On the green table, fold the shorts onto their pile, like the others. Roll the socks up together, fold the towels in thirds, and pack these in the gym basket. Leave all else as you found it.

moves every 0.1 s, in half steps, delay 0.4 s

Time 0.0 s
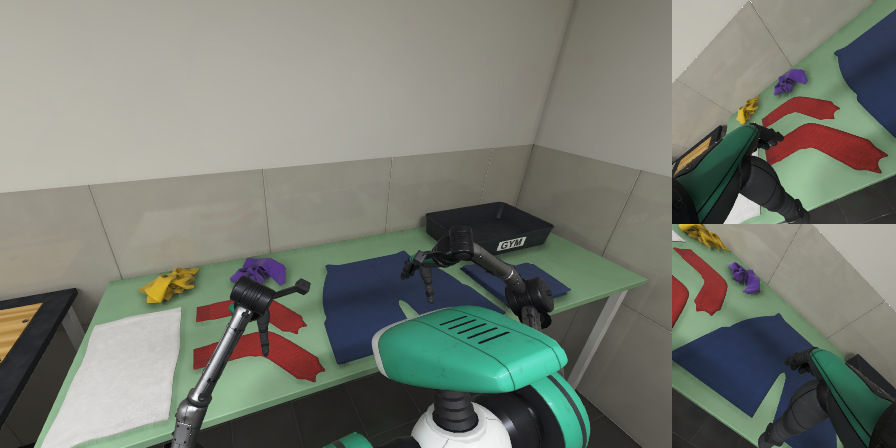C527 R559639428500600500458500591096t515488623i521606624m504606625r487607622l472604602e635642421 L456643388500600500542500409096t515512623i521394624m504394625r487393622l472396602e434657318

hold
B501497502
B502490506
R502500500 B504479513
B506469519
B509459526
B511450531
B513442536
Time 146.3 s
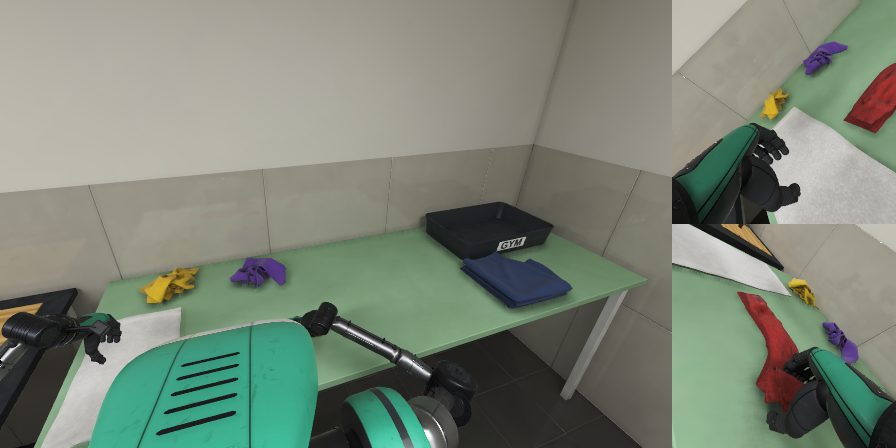C527 R468688415491599507419488558052t515513624i521581626m504581625r488581622l472583609e568665367 L362657387499600509509509401044t515483624i521424625m504424625r487424622l472421609e349640281

hold
hold
R500500502503500505500t500502500i500498500m500499500r500498500l500497500
R498500502507500509500t500507500i500493500m500493500r500492500l500491500
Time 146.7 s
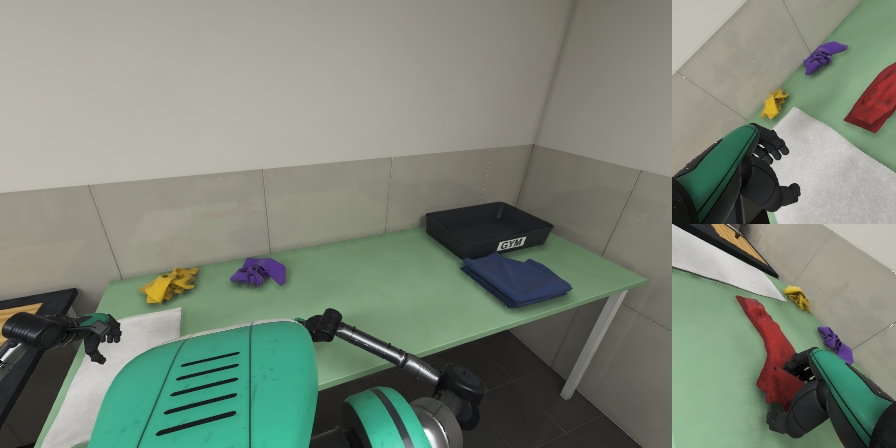C527 R468689415486598510420482558052t515513624i521581626m504581625r488581622l472583609e571664365 L362658387499600509509509401044t515483624i521424625m504424625r487424622l472421609e349639280

R498500502508500511500t500512500i500488500m500488500r500488500l500487500
R498498500508500513500t500511500i500487500m500488500r500487500l500487500
R498500502508500513500t500510500i500487500m500488500r500487500l500489500
R498500502510500514500t500509500i500494500m500495500r500494499l500495500
R497500504510502514500t500503500i500495499m500495500r500496499l500497500
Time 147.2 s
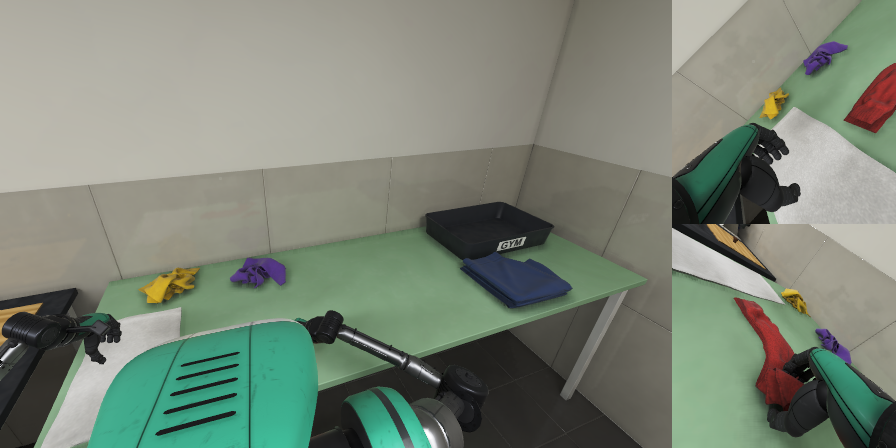C527 R467689415482597513421478557043t515518624i521576626m504576625r488576622l472576609e572664364 L362658387499600509509509401044t515483624i521424625m504424625r487424622l472421609e349639280

R498500502510500514500t500503500m500497500
R498500502508500513500t500505499i500496499m500499500r500496500l500496500
R498500502510500514500t502519494i500489497m500496498r500495500l500495500
R498500502510500514500t503530487i499483494m500492497r500495500l500495500
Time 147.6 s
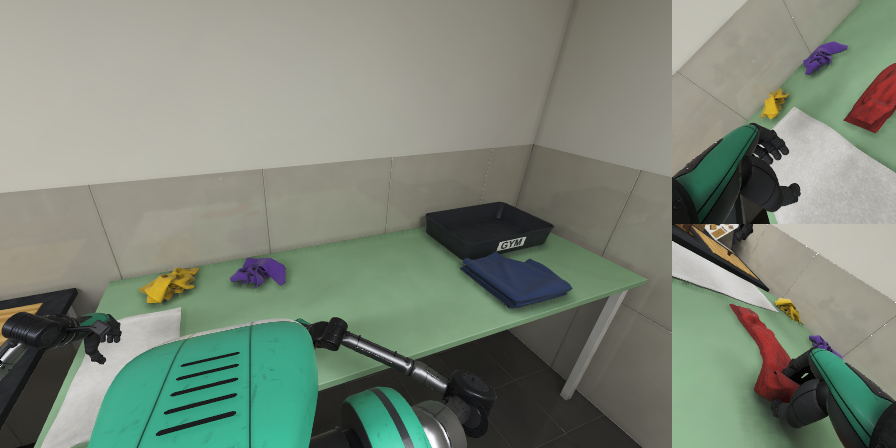C527 R466689416473594519423467555018t515530624i521563626m504564625r488562622l472564609e574664361 L362658387499600509509509401044t515483624i521424625m504424625r487424622l472421609e349639280

R496502501510500514500t503523489i499487495
R496502501508500513500t502517493i500489496m500496499r500497500l501498500
R498504502508500513500t502510497i501492498m501498500l501498500
R498502502510500512500t501502500i500495499m500499500r500498500l500498500
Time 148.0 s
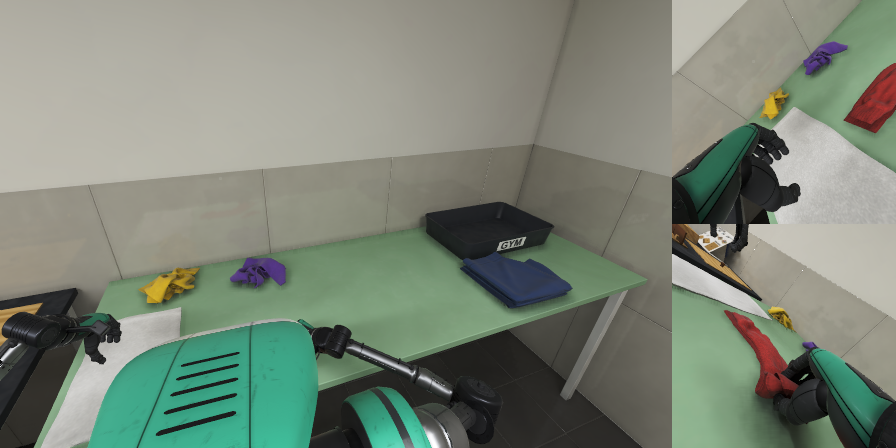C527 R465689416464590526427456553005t515538622i521557624m504560624r488558621l472560609e577665357 L362658387499600509509509401044t515483624i521424625m504424625r487424622l472421609e349639280

R498502502508502511500t500500501i500496499m500499500r500498500l500498500
R498498502502502502500t500497501i500498500r500498500
R495496503493500491500t500497501i500499500m500500501l500499500
R495492505487500482500l500499500
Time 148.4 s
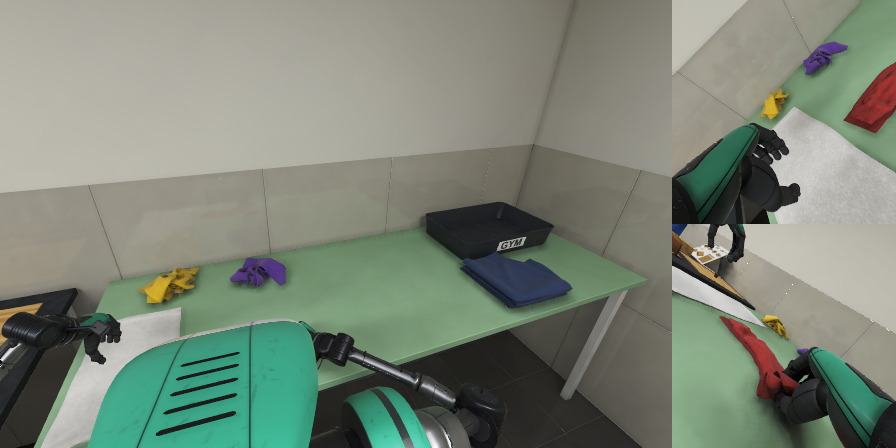C527 R464689417456584531431446549004t516539622i521558625m504559625r487555622l473556609e578667354 L362657387499600509509509401044t515483624i521424625m504424625r487424622l472421609e349639280

R495494503484500475500r500499500
R495492503480498473500i500498500
R493492503480498471500r500499500
R493492503480500473500t500501500l500499500
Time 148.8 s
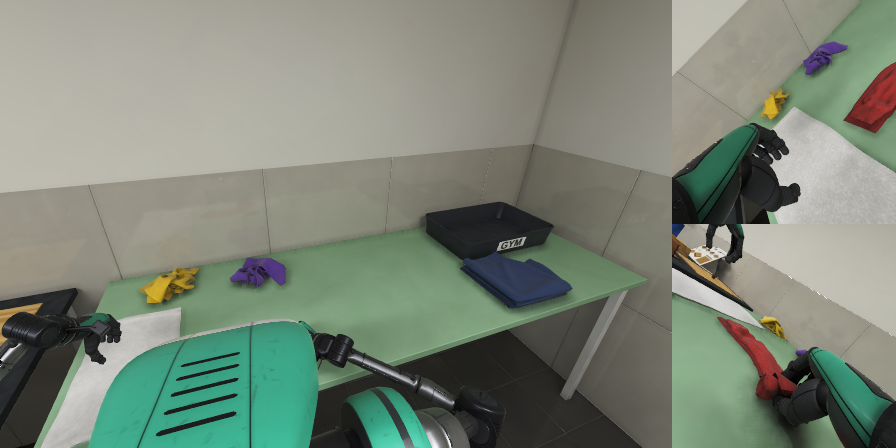C527 R464689418457585531431447550008t515535624i521557625m504559625r487553622l472555609e577668354 L362657387499600509509509401044t515483624i521424625m504424625r487424622l472421609e349639280

R493492503480500473500m500499500r500499500
R493492505480500471500
R493494505480500471500t500502500
R493494505480500471500i500499500r500499500
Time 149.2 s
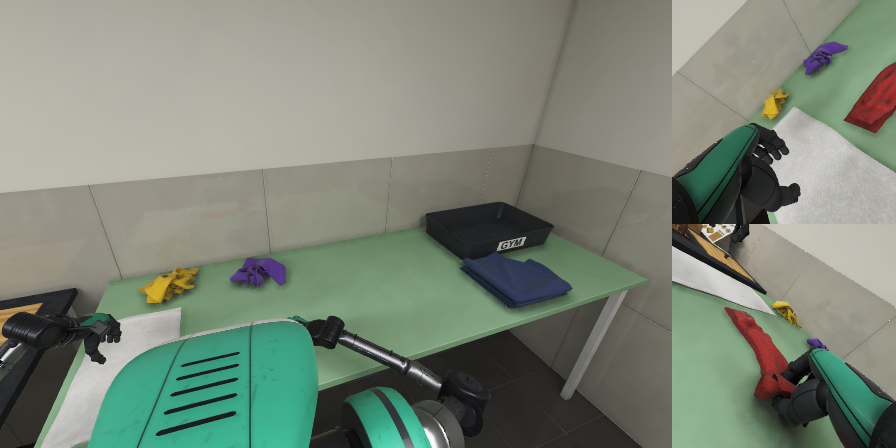C527 R463688418474595519423468555009t515534624i521556626m504559626r487552622l472554609e572666362 L362657387499600509509509401044t515483624i521424625m504424625r487424622l472421609e349639280

R493494505480500473500i500498500m500499500l500499500
R491494505480500473500t500502499r500499500
R491496507480500471500t500503499m500498499r500499500l500499500
R489496506480498471500i500498499l500499500
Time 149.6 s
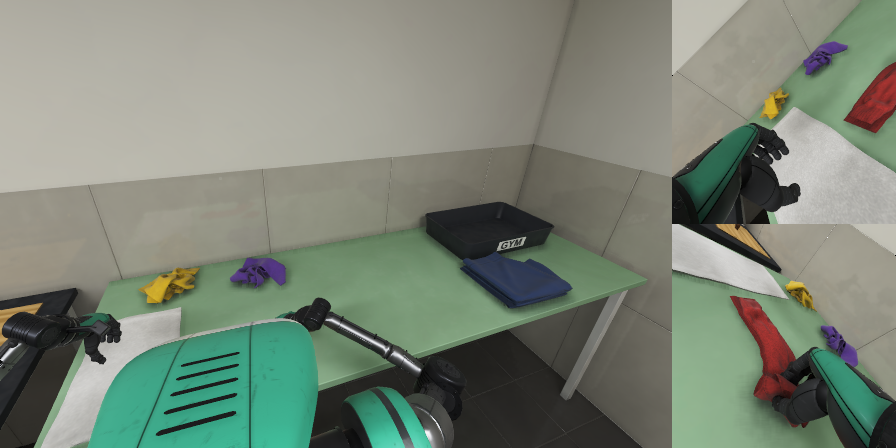C527 R463687418493600505419492559008t515534625i521556626m504558626r487551622l472553609e562665371 L362658387499600509509509401044t515483624i521424625m504424625r487424622l472421609e349639280

R489498506480498473500r500499500
R491498507482500473500
R491500507482500471500
R491498507482500471500
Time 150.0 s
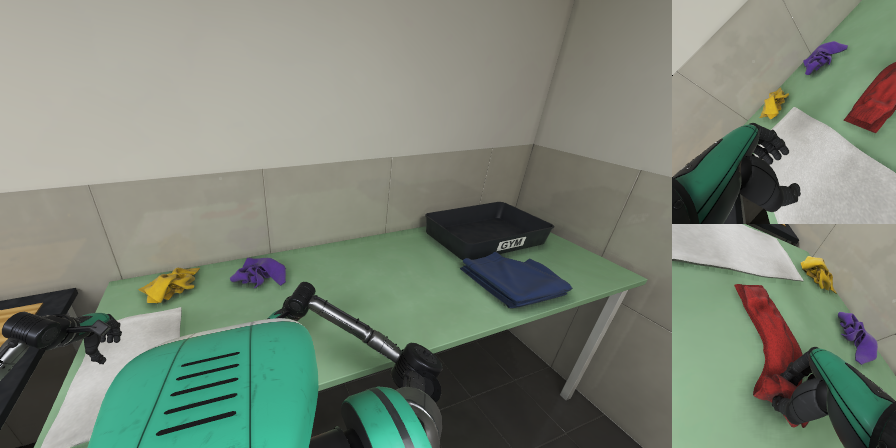C527 R462686419513599490420517558007t515534625i521555626m504557625r487551622l472552609e550663378 L362657387499600509509509401044t515483624i521424625m504424625r487424622l472421609e349639280

R489500506480500473500
R489500506480500473500
R489500506482500471500
R491500507482500471500e436458510
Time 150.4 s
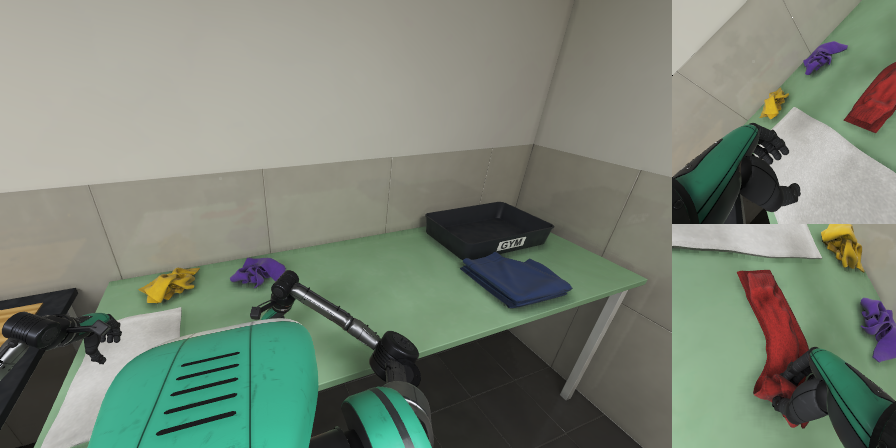C527 R461686420532592477425540554006t515534625i521555625m504556625r487550622l472552609e537658384 L362657387499600509509509401044t515483624i521424625m504424625r487424622l472421609e349639280

R491502505482500473500e440454507
R495500505487500480500e453462505
R495498503492500489500
R500498502497500495500
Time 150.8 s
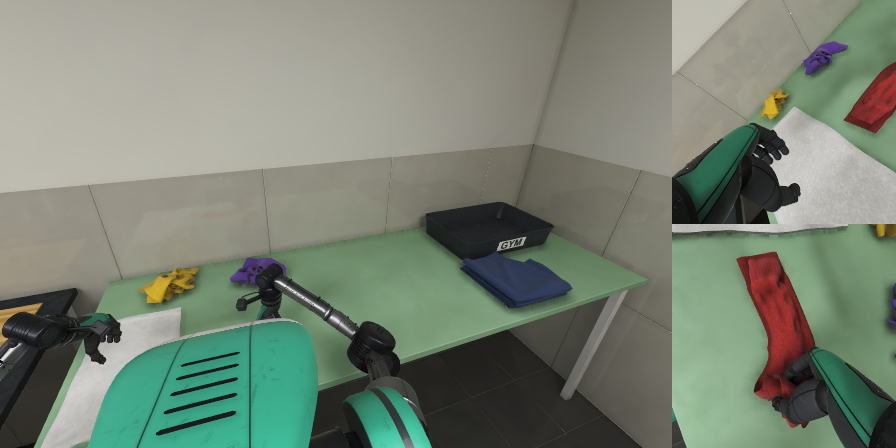C527 R459686421549580464436561547006t515534625i521555625m504556625r487550622l472552609e523653387 L362658387499600509509509401044t515483624i521424625m504424625r487424622l472421609e349639280

hold
hold
hold
R498498500507500509500t500502500i500499500l500501500
